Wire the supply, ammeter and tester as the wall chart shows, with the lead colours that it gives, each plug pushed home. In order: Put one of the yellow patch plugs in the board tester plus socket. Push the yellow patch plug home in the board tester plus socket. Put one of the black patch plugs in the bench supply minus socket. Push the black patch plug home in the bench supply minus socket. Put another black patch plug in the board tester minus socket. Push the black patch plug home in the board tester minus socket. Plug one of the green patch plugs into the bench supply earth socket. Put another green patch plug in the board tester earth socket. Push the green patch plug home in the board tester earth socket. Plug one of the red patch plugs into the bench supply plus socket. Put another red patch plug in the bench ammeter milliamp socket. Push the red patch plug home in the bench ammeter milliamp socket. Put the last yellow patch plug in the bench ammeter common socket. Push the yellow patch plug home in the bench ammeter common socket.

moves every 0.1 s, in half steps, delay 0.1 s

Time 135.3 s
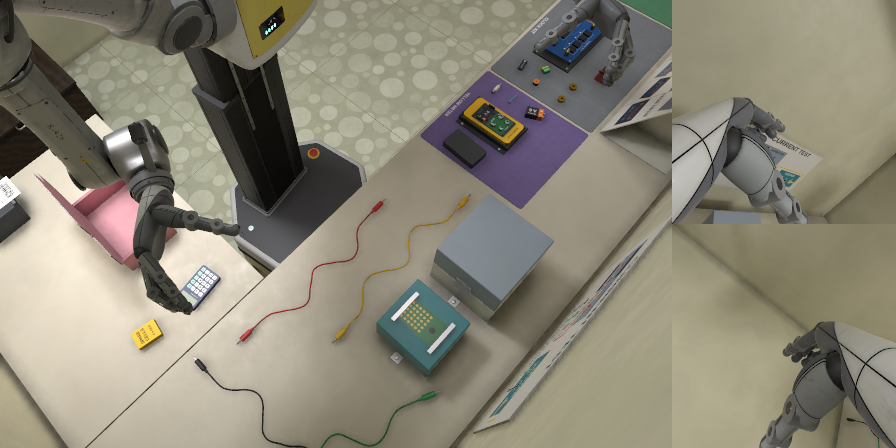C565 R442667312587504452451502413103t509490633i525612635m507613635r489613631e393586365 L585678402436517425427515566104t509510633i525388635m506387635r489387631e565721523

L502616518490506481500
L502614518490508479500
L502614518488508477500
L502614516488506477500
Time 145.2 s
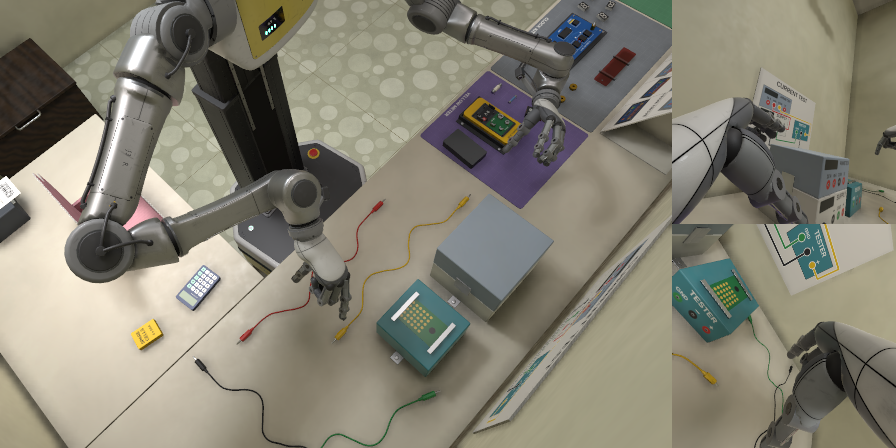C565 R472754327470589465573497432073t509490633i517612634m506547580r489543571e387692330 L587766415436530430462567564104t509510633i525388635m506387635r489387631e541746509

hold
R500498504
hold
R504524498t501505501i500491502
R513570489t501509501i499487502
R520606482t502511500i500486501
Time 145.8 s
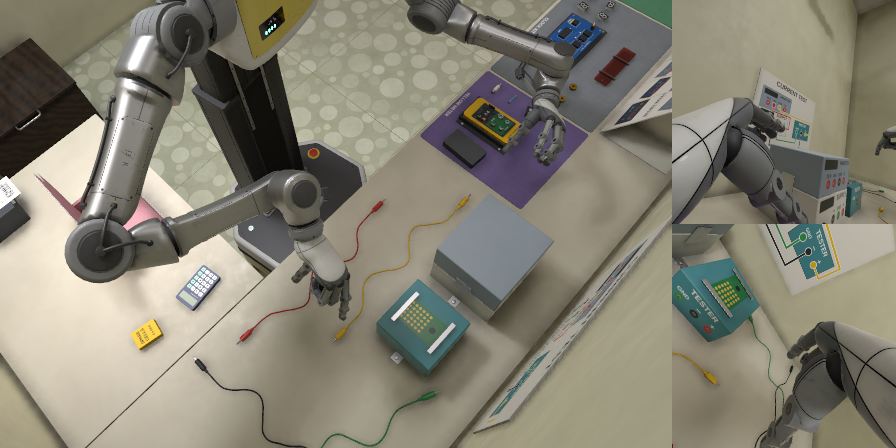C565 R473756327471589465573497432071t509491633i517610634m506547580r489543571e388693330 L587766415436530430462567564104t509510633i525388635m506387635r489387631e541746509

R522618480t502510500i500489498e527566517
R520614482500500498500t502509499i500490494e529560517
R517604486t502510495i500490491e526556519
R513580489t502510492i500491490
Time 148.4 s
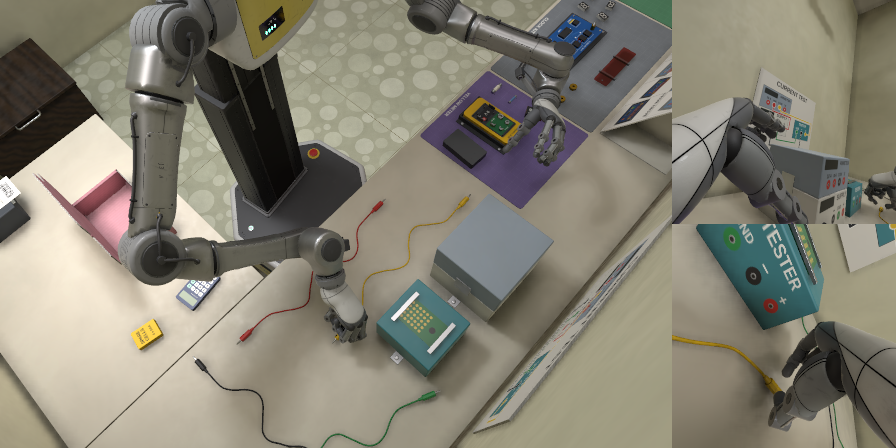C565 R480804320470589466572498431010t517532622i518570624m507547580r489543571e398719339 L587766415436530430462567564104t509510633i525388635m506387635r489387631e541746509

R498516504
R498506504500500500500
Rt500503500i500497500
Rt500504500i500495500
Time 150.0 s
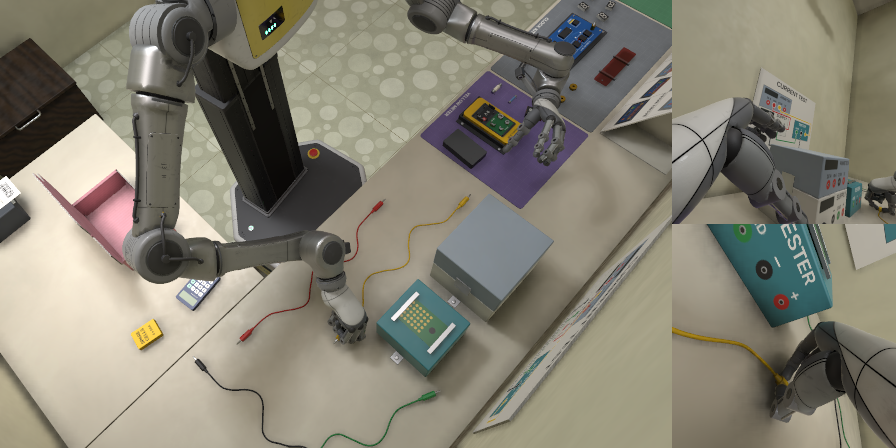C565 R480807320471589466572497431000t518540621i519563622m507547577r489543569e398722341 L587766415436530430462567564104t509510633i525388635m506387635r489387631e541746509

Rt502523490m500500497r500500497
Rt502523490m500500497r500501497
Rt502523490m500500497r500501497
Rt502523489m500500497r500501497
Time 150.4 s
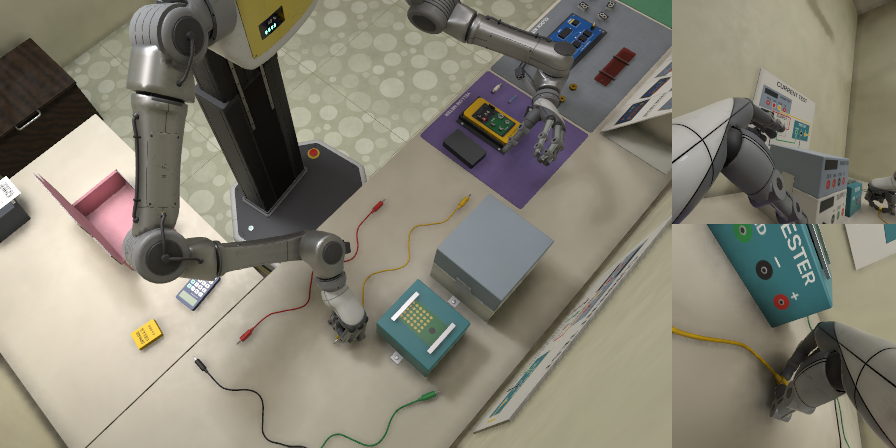C565 R480807320471589466572497431000t518540622i519564623m507547573r489544565e398722341 L587766415436530430462567564104t509510633i525388635m506387635r489387631e541746509

Rt502523489m500500497r500501497
R498494504t502523489m500500497
R498472504500498500500t502523489m500501498r500501498
R499452508500486500500t502521490i504481489m500501498r500502499
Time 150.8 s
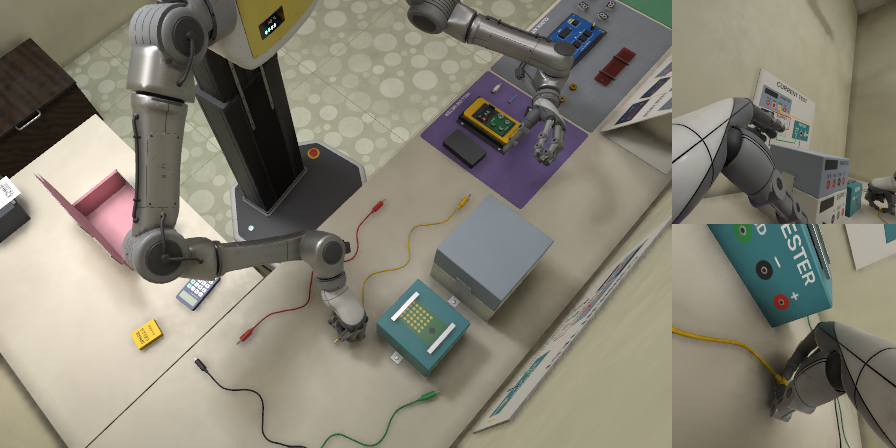C565 R480807321470589466572498431000t518540622i519563623m507548569r489545561e398721341 L587766415436530430462567564104t509510633i525388635m506387635r489387631e541746509

R499446516500468500500t501516493i503486493m500501498r500501499e474450475
R500454526500454502500t501515493e470444475
R501464530500448502500t502517492i503484491e472448479
R505474535500446500500t502519491i503482490m500500501e473456485
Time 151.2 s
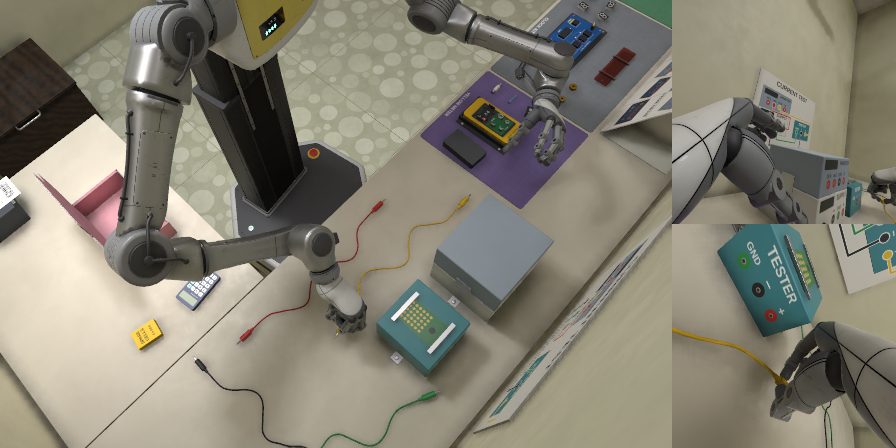C565 R480797323477589460584498447000t518541622i520563623m507549567r489547560e393713337 L587766415436530430462567564104t509510633i525388635m506387635r489387631e541746509

R509484537502446500500t502521490i503480488
R512490539502446500500t503523489i505479488
R516496540502444500500t502523489
R516500540502444500500t502523489
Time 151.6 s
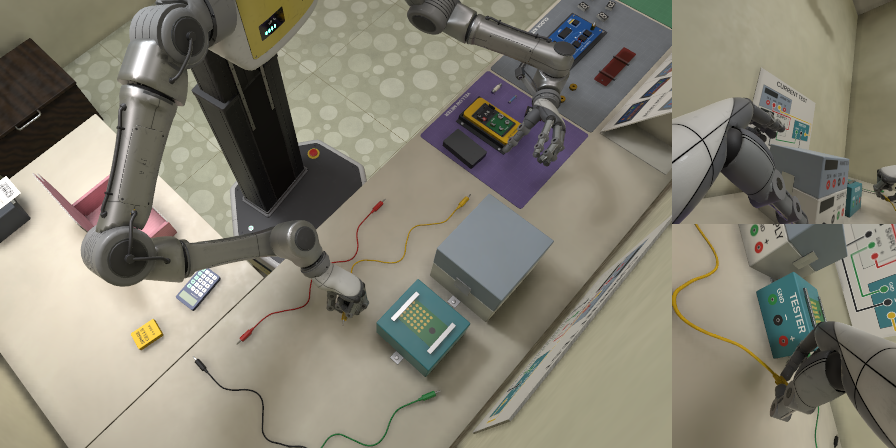C565 R483794330493589455598498482000t518541622i519563623m507549568r489547560e388705334 L587766415436530430462567564104t509510633i525388635m506387635r489387631e541746509

R519504536502446500500t502523488
R521506530502446500500t502523488
R522508522502446502500t502523488
R521512510500446502500t502523488
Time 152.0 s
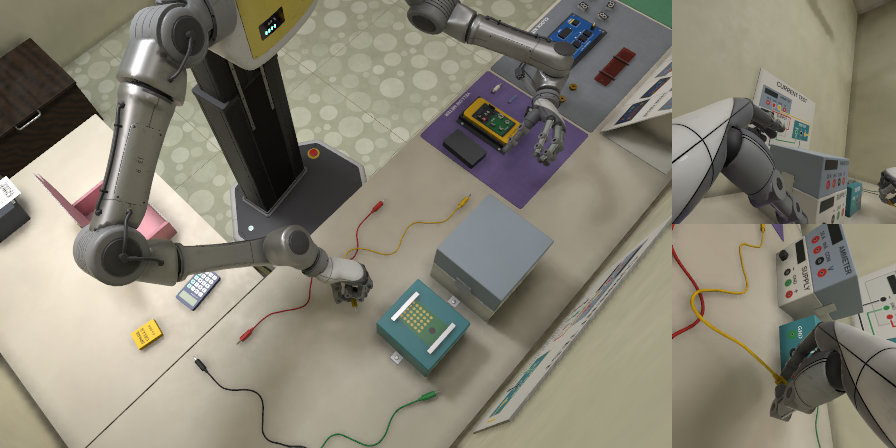C565 R488794337510589455598499521000t518541622i519563623m507549568r489547560e388702333 L587766415436530430462567564104t509510633i525388635m506387635r489387631e541746509

R525514494500446500500t502523488
R523516486502448500500t502523488
R524516480502452500500t502523488
R520514482502462500500t502523488
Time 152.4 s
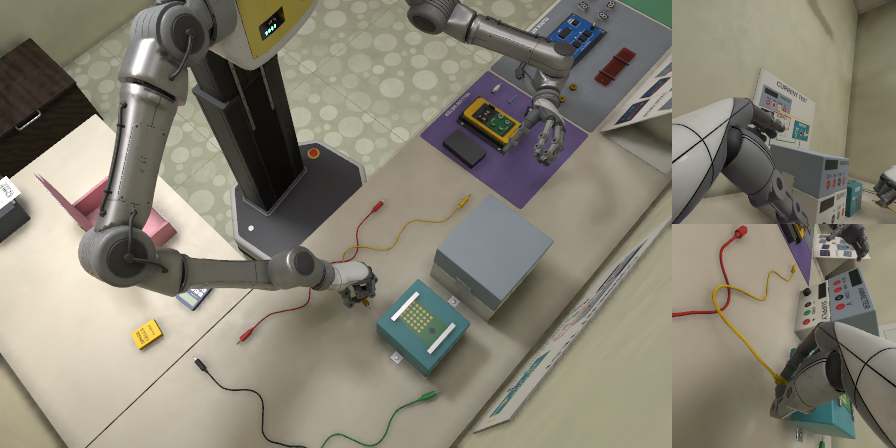C565 R493797337525589462583500555000t518541622i519563623m507549568r489547560e392701332 L587766415436530430462567564104t509510633i525388635m506387635r489387631e541746509

R513508487502476500500t502523488
R505502494500488500500t502523488
R500498500500496500500t502521490i504481489
Rt501515493i503486493m500500499r500501500
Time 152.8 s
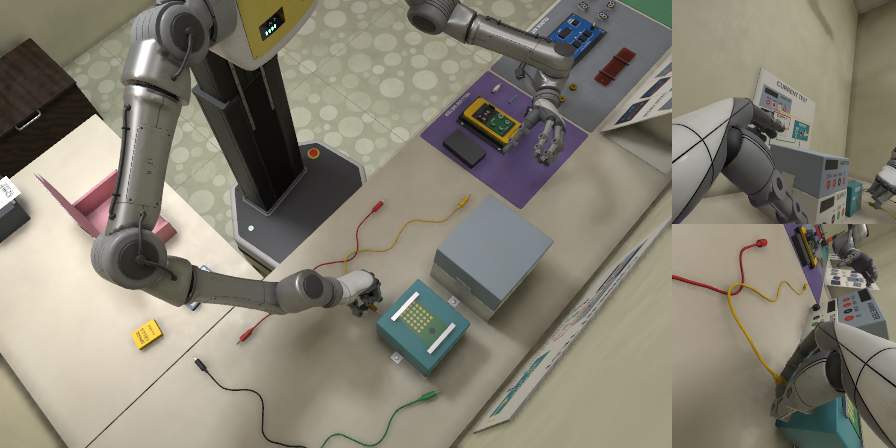C565 R496800334532589468571500571000t518541622i519563623m507549568r489547560e396702331 L587766414436530430462567564104t509510633i525388635m506387635r489387631e541747509

R500498502t501510496i502491496r500501499
Rt500510496
Rt501510496r500499500
Rt501510496
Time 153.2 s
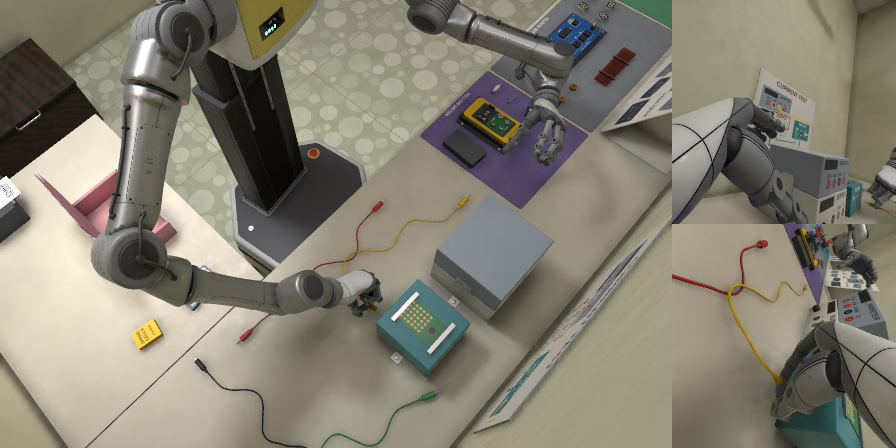C565 R497800334532589468571500571000t518541622i519564623m507549567r489547559e396702331 L587766415436530430462567564104t509510633i525388635m506387635r489387631e541747509

R502498498500502500500t501510496m500500501
R507498491500506500500t501510496
R509498487500508500500t501510496
R509498489t501510496
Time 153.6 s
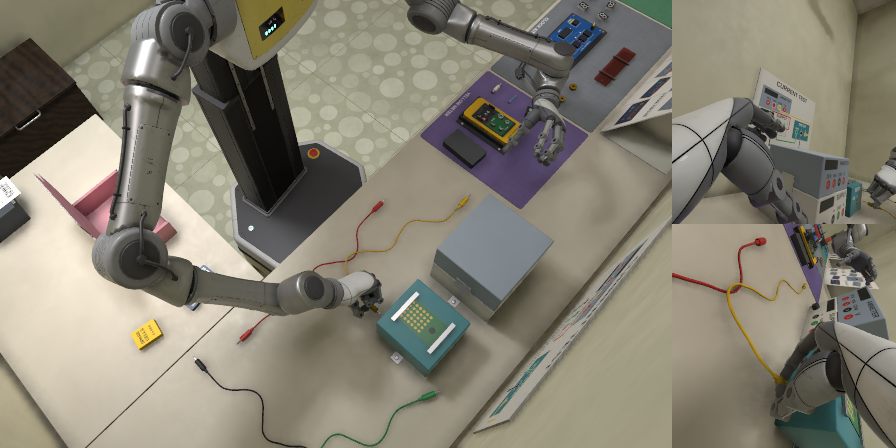C565 R497800333532589468572500570000t518541622i519564623m507549568r489546559e396702331 L587766415436530430462567564104t509510633i525388635m506387635r489387631e541746509

R509498493t501510496
R509498495
R509498495
R507498493t501511495i501490495r500500501
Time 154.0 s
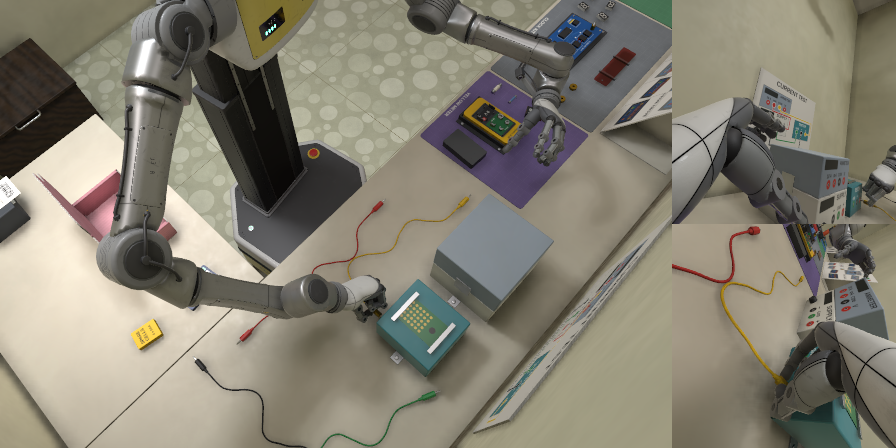C565 R499800331531589467573500568000t518541622i519564623m507549568r489546559e398702331 L587766415436530430462567564104t509510633i525388635m506387635r489387631e541747509

R507498495t501514494i501488494
Rt501516493i502485493
Rt502518491i504483491
Rt502520490i504481489
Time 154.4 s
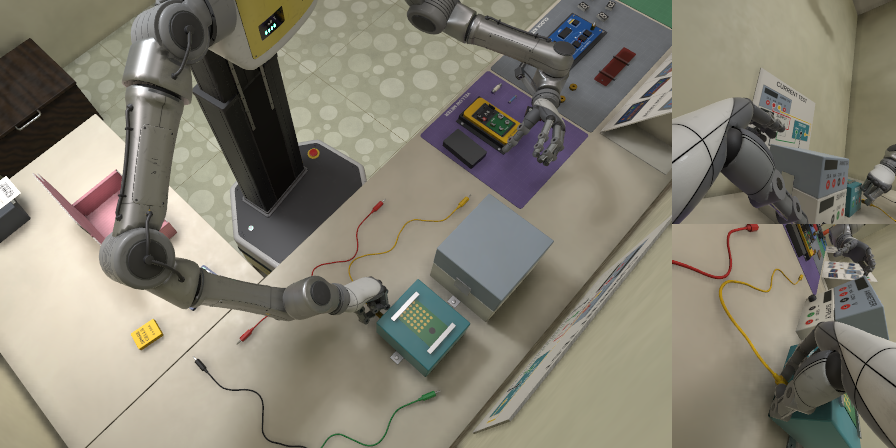C565 R500800330531589467573500568000t518541622i519564623m507549568r489546560e399702331 L587766415436530430462567564104t509510633i525388635m506387635r489387631e541746509

Rt502523488i501479487
Rt503523488i497481488
Rt503523488
Rt503521490i502482490
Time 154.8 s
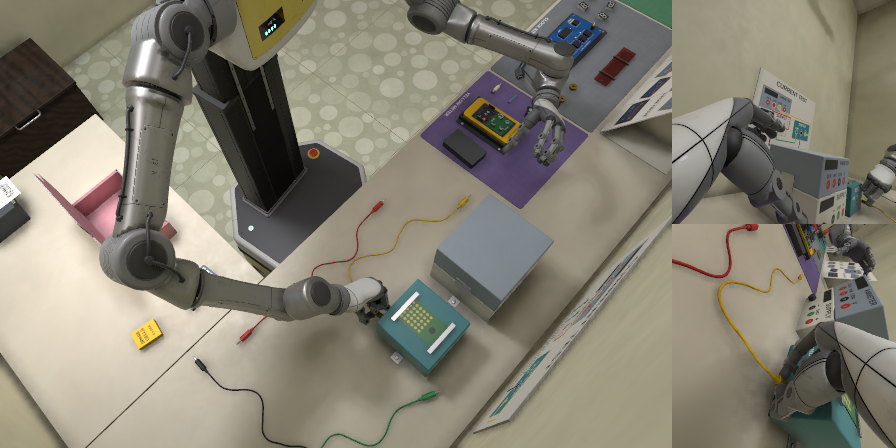C565 R500800330531589467573500568000t518541622i521563623m507549568r489546560e399702331 L587766415436530430462567564104t509510633i525388635m506387635r489387631e541747509

Rt503523488i502480488
Rt503519491i503483491
Rt501508497i502493497
R500498500t500499500i499500500
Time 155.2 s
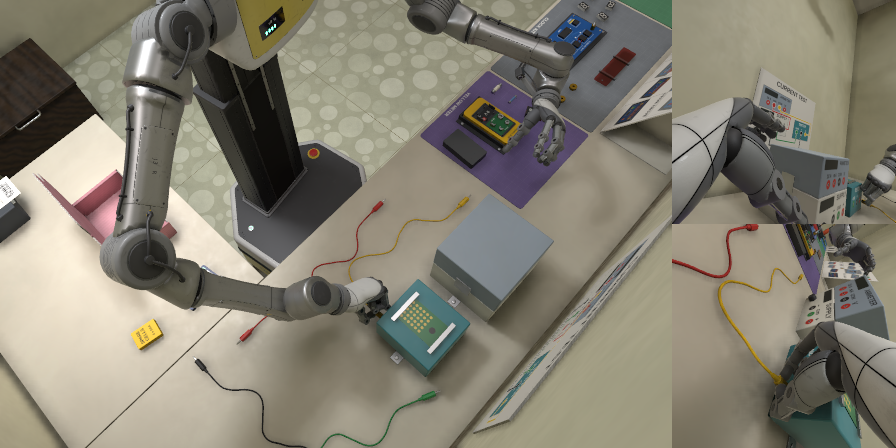C565 R500800330531589467573500568000t518541622i521563623m507549568r489546560e399702331 L587766415436530430462567564104t509510633i525388635m506387635r489387631e541746509

Ri499501500
Rt500499500
Rt500499500i500501500
Rt499497500i500503499
Rt499496500i500504499
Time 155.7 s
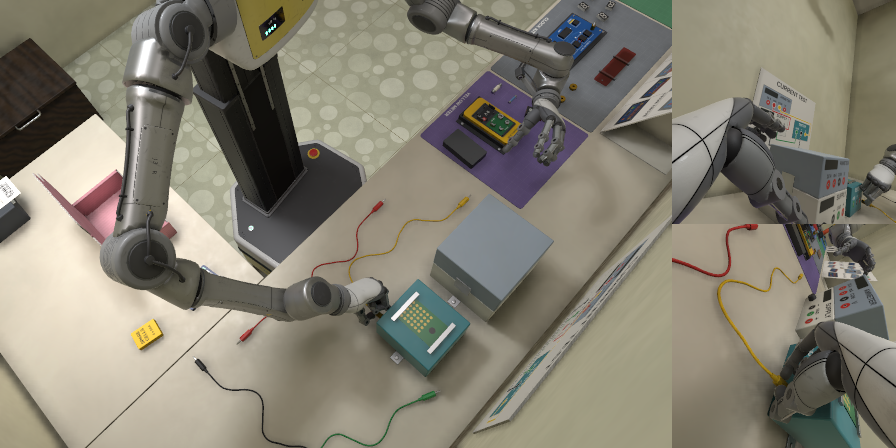C565 R501800330531589467573500568001t518539622i520565623m507549568r489546560e399702331 L587766415436530430462567564104t509510633i525388635m506387635r489387631e541746509

hold
Rt500497500i500501501m500499503r500499503
Ri499499501m500498507r500499506
R497500506492498495500i499499501m500498508r500499506
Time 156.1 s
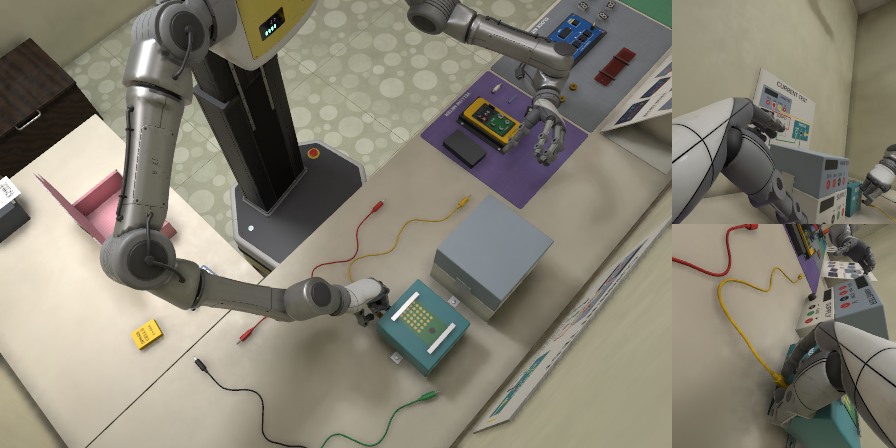C565 R500800330531589467573500568007t517535622i520569623m507548569r489546561e399702331 L587766415436530430462567564104t509510633i525388635m506387635r489387631e541747509

R497500510487494489500m500500507r500499506
R495502512483494484500m500500505r500498505
R493502509483494484500
Rm500500502
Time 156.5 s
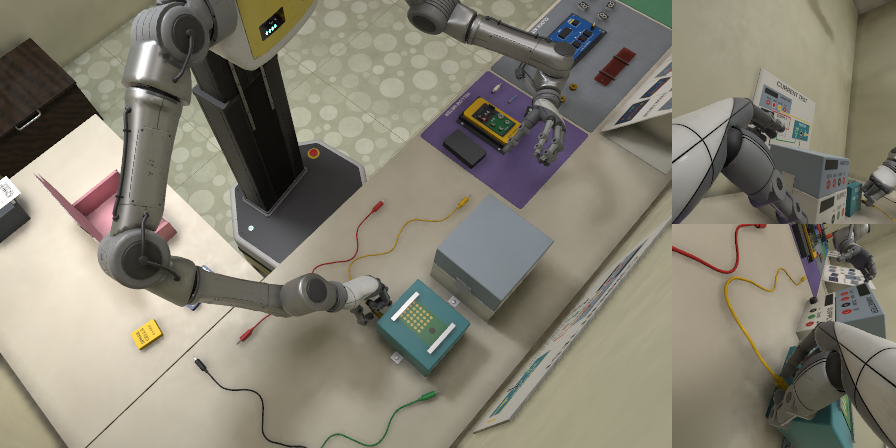C565 R501800331537585462571500570007t517534622i519568624m507547578r489544569e394707334 L587766415436530430462567564104t509510633i525388635m506387635r489387631e541747509

Rr500500501
R502498500498500498500
Rt500501500i500499500
Rt501504500i500495500
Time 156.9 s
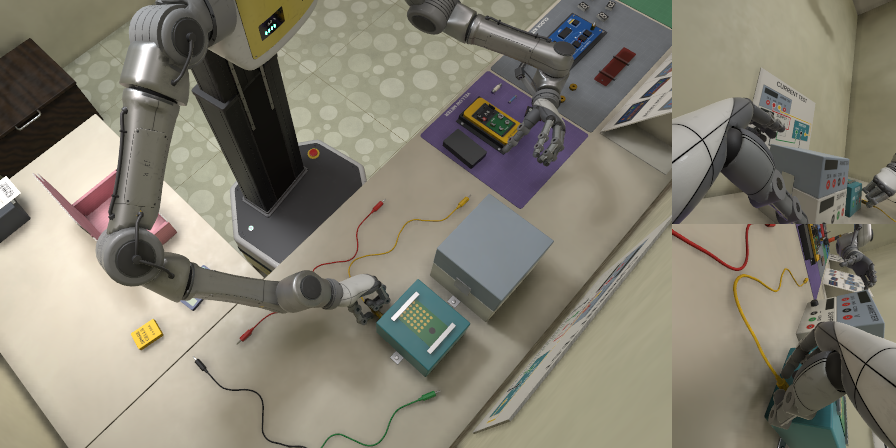C565 R500801331542581459570500571007t517534622i519568624m507547580r489543571e391712336 L587766415436530430462567564104t509510633i525388635m506387635r489387631e541746509

hold
Rt500504500i500495500
Rt500504500
Rt500507498i501492496m500500499r500500499
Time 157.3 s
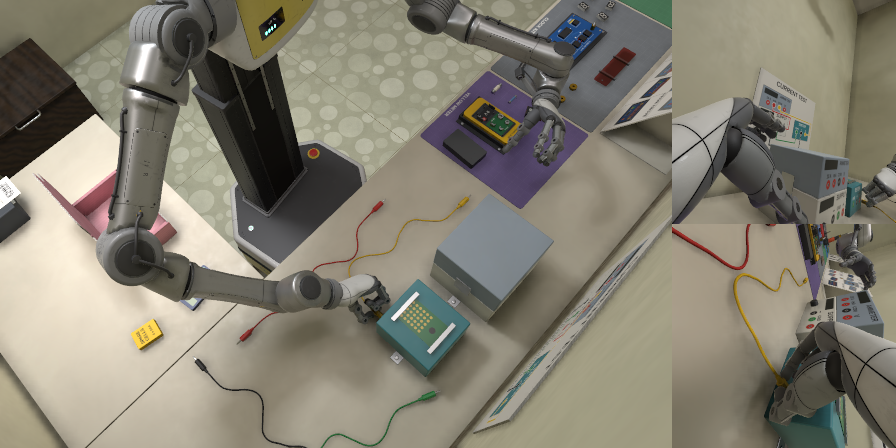C565 R500800331542581459570500571002t517537622i519564624m507547580r489543571e391712337 L587766415436530430462567564104t509510633i525388635m506387635r489387631e541746509

Rt501516494i503484491m500500497r500500497
Rt502523489i505477485m500500496
Rt502523489r500500497
Rt503524488i505478486m500500497r500500497
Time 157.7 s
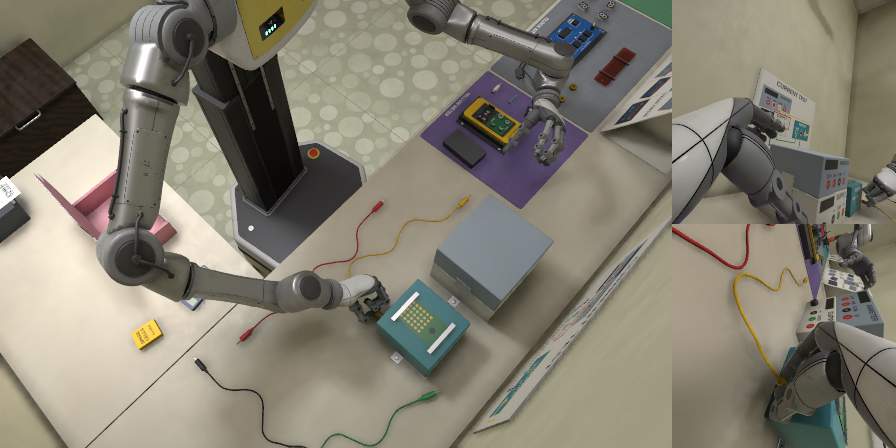C565 R500801331542581459570500571000t518539622i519562623m507547577r489543569e391712337 L587766414436530430462567564104t509510633i525388635m506387635r489387631e541746509

Rt503524489m500500497r500500497
Rt503524489i505478487m500500497r500501497
Rt503524489m500500497r500501497
Rt503524489m500500497r500501497
R500496504t503525488m500500497r500501497
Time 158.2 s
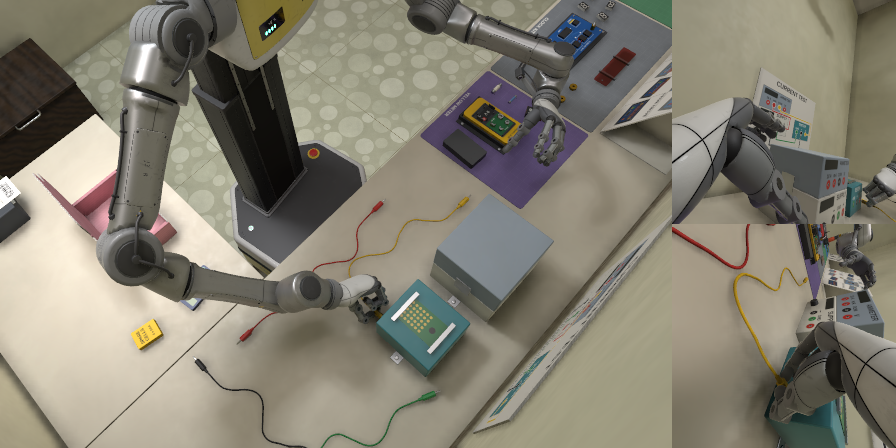C565 R500801331542581459570500571000t518539622i519561623m507547572r489544564e391712337 L587766414436530430462567564104t509510633i525388635m506387635r489387631e541747509

R504494502t503525488m500501497
R508494499t503525488r500501498
R513494493t503525488r500502499
R517494488t503525488m500501499
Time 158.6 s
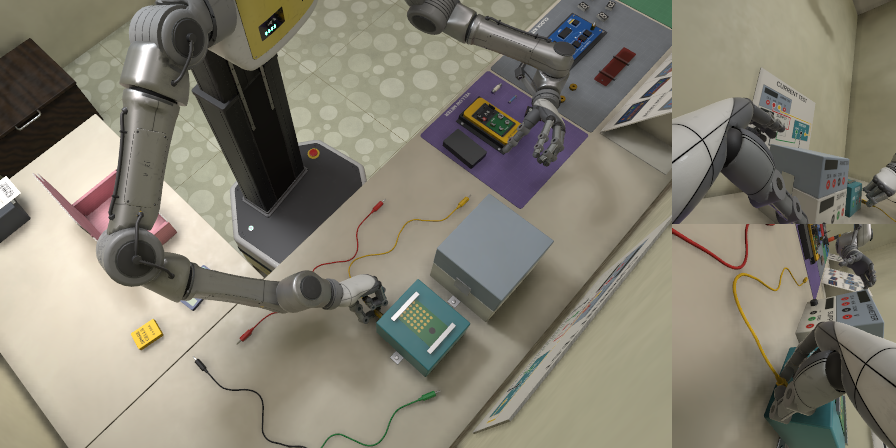C565 R500800331542581459570500571000t518539622i519561623m507548568r489545561e391712336 L587766414436530430462567564104t509510633i525388635m506387635r489387631e541747509

R520494484t503525489
R519494486t503525489
Rt503524489
Rt503525489i505478487
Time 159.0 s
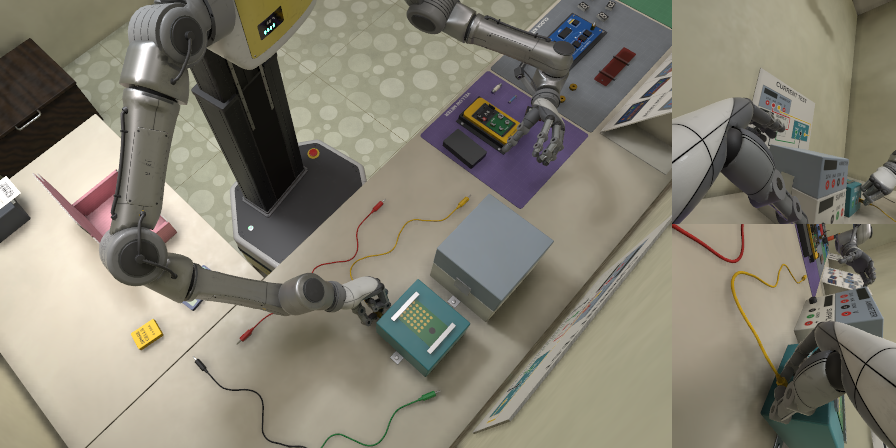C565 R502800329542581459570500571000t518538622i519561623m507549568r489547560e393712336 L587766415436530430462567564104t509510633i525388635m506387635r489387631e541746509

Rt503525489
Rt503525489
Rt503525489
Rt503525489
R504496496t503525489
R500498502t503525489
R498498504t503525489
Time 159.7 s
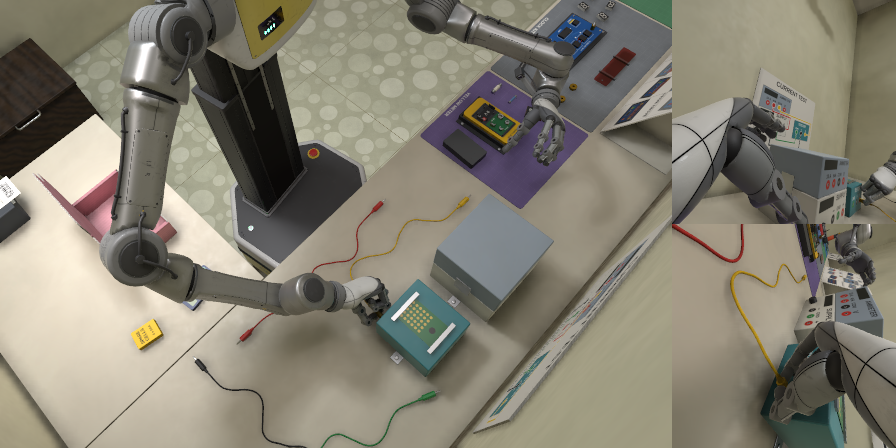C565 R502800329542581459570500571000t518538622i519561623m507549568r489547560e393712336 L587766415436530430462567564104t509510633i525388635m506387635r489387631e541746509

R498498504t502520492i504482490
R498498504t501508497i502493497
Rt500500499i500501500
Rt500499500
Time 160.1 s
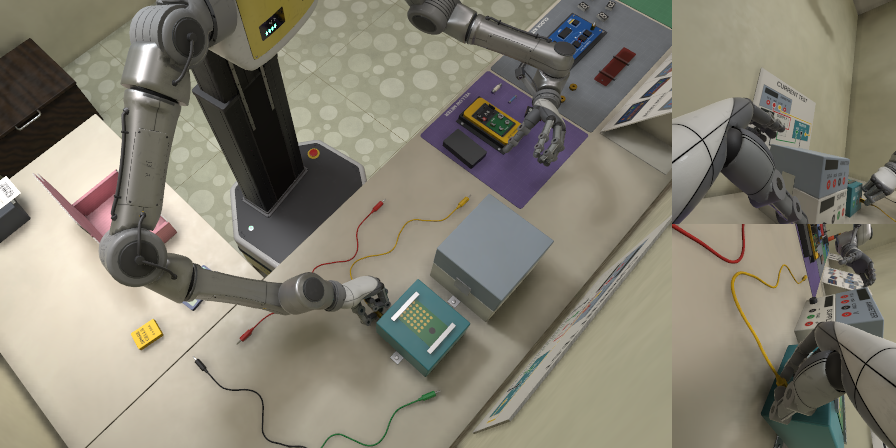C565 R502800330542581459570500571001t518538622i519561623m507549568r489547560e392712336 L587766415436530430462567564104t509510633i525388635m506387635r489387631e541746509

Rt500499500
Rt500499500i500500499
Rt500498500i500502500
Rt499494500i499507500m500499503r500499503
Rt499495500i499507500m500499506r500499505
Rt499497500m500499506r500499506
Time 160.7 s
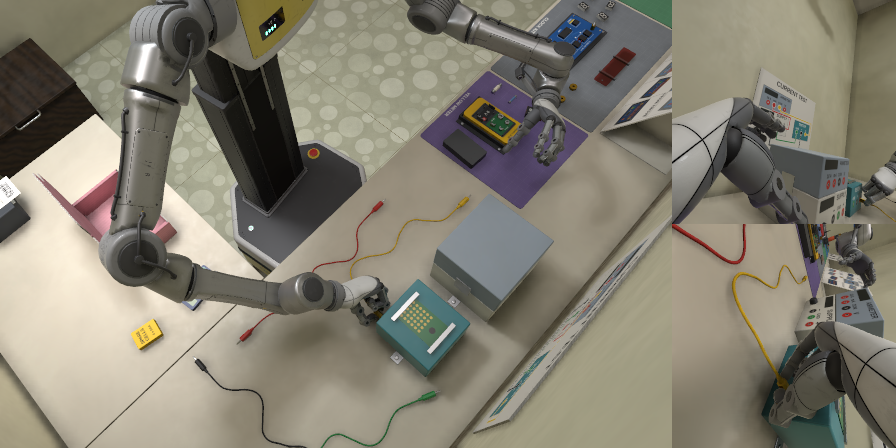C565 R502800330542581459570500571007t517534622i519566623m507548568r489547561e392712336 L587766415436530430462567564104t509510633i525388635m506387635r489387631e541746509

R500496502i500501500m499500507r500499505
R498480504m499500506r500498505
R493464507t500501500m500500505r500498505
R482456518t500503500i500499500r500499503
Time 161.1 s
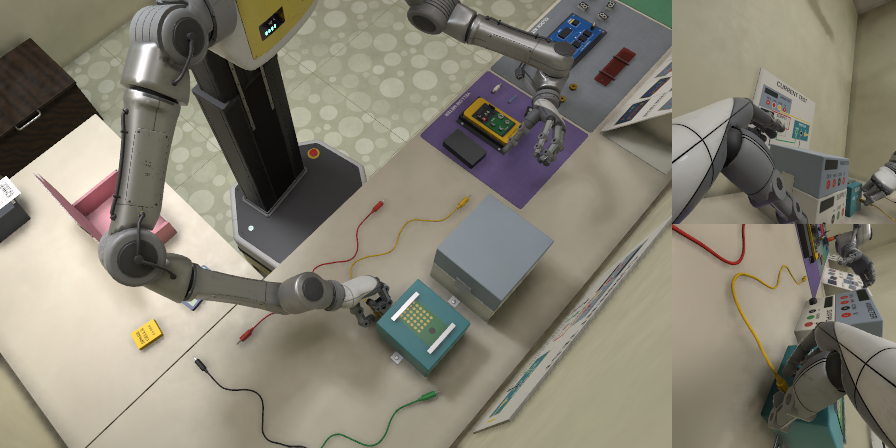C565 R502799330542581459570500571011t516531622i518570623m507547577r489545568e392711336 L587766415436530430462567564104t509510633i525388635m506387635r489387631e541747509

R473462530t500501500i500500501m500500502
R478474522i500499501
hold
hold
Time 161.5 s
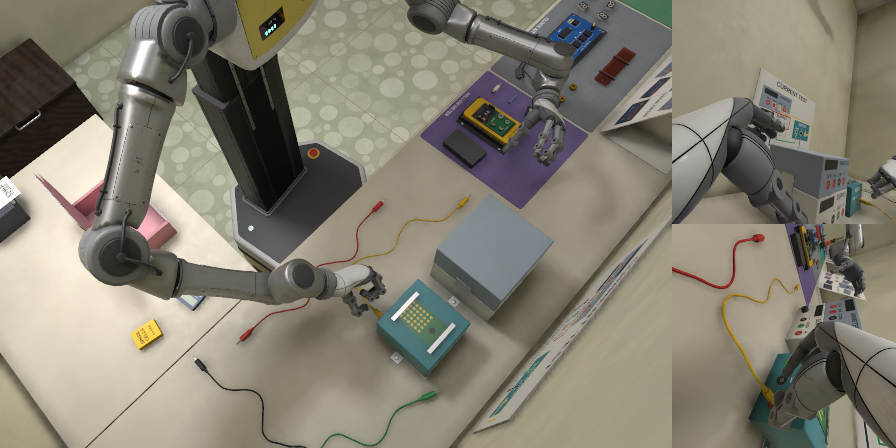C565 R497792334542581458570500571010t517532622i518570624m507547580r489544571e387704334 L587766415436530430462567564104t509510633i525388635m506387635r489387631e541746509

hold
hold
hold
R478490498502522500500
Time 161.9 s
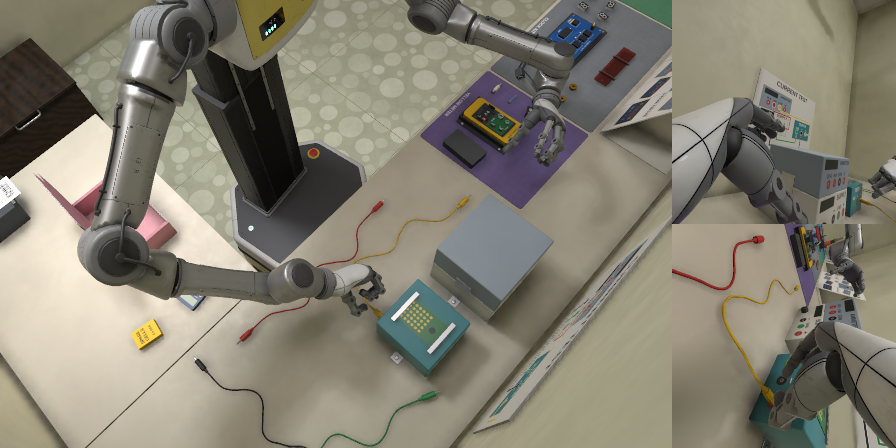C565 R498792334542581459570500571010t517532622i518570624m507547580r489544571e387704334 L587766414436530430462567564104t509510633i525388635m506387635r489387631e541746509

R457484490502544500500
R447480487502554500500e463480505
R447480487502554500500e472480503
R449480485502554500500e478484504
